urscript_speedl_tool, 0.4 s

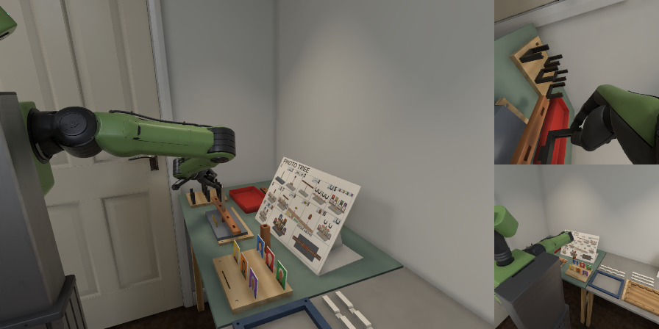R -148 406 1081, 66 72 24, -15 -19 97, 0, tips 11 39 124, 18 55 125, 7 43 66, -10 37 58. Base. Camera 558, -1 28 96, 100 3 0

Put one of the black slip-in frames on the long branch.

speedl(in_tool([0.019, -0.005, 0.018, 0.00, 0.00, 0.00]), a=5)
rq_move(255)
set_thumb([0.000, 0.000, 0.000])
set_index([0.000, 0.000, 0.000])
set_middle([0.000, 0.000, 0.000])
set_ring([0.000, 0.000, 0.000])
set_base([0.000, 0.000, 0.000])
